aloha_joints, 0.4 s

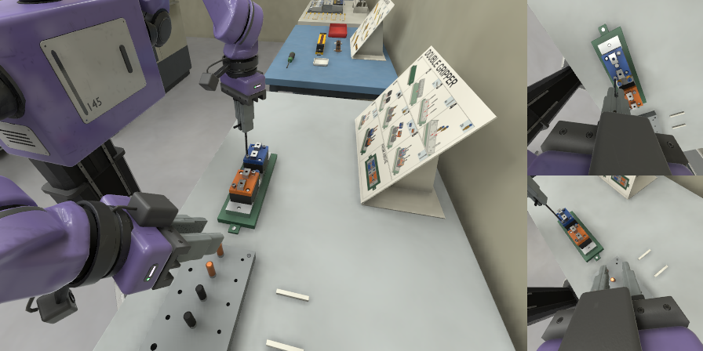R joints 151 95 32 126 -49 -67 -17, 449 -249 187, 33 63 -71, 88 -47 -1, 26. L joints 162 -7 29 116 8 -53 105, 402 63 169, 1 1 -100, 85 -53 0, 4. Torso joints 772. Base. Camera 580 -408 471, -20 71 -68, 96 27 0
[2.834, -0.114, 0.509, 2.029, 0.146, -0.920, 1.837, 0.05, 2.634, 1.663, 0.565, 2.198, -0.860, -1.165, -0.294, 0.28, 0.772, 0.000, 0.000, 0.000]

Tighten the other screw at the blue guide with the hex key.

[2.832, -0.137, 0.500, 2.033, 0.170, -0.901, 1.880, 0.00, 2.634, 1.665, 0.565, 2.198, -0.861, -1.166, -0.294, 0.28, 0.772, 0.000, 0.000, 0.000]
